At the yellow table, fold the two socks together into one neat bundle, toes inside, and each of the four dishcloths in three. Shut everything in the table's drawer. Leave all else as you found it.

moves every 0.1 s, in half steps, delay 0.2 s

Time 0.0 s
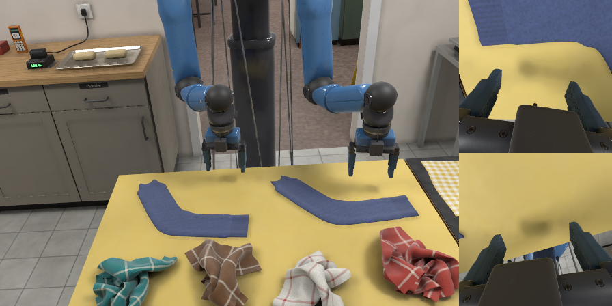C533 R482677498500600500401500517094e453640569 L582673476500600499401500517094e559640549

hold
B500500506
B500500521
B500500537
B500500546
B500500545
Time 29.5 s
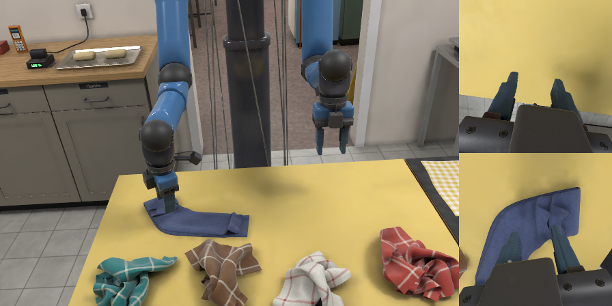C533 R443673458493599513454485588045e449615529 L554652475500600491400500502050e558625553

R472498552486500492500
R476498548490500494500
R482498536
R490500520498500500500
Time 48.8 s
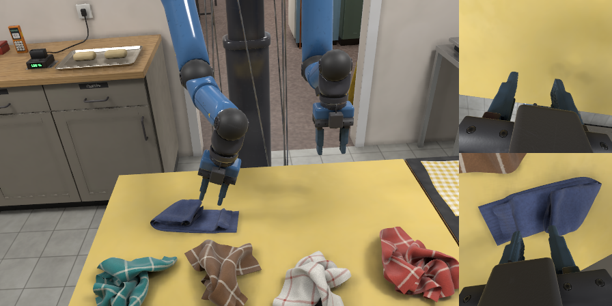C533 R474669454476597502404476513038e464614530 L554652475500600491400500502050e558625553

R510498494498498478500
R506498498498498486500
R502500500
hold
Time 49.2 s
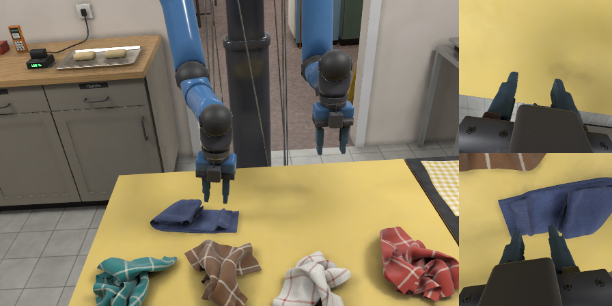C533 R477669453493600501401493511038e461615530 L554652475500600491400500502050e558625553

hold
hold
hold
R510512498500500500496
R520524496500500500491
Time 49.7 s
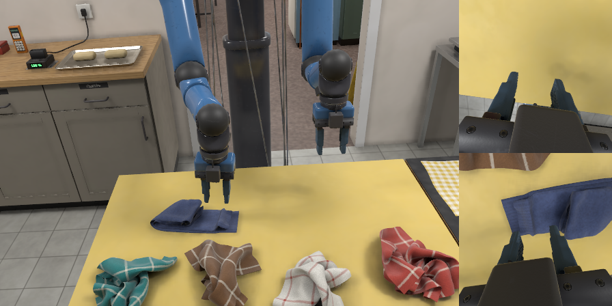C533 R477669453495600500401495511041e461615531 L554652475500600491400500502050e558625553

R528534496
R530538494500498500493
R522536494
R512532496
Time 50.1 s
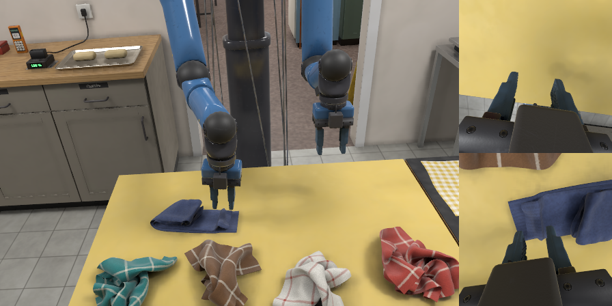C533 R482675452495600500401495510027e462614530 L554652475500600491400500502050e558625553

R506530500
R502526500
R500520500
R500516500
